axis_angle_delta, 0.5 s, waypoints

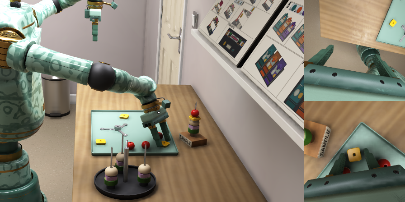R 598 -163 22, 35 -29 -89, -63 -78 0, 51. L 348 342 302, 0 0 -100, 0 -100 0, 110. Base. Camera 312 -1795 771, 13 93 -34, 99 -12 5

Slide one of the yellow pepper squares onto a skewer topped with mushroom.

right position: 0.0 -0.1 0.0; gripper: 2.8
left position: 0.0 0.0 0.0
base: 0.0 0.0 0.0
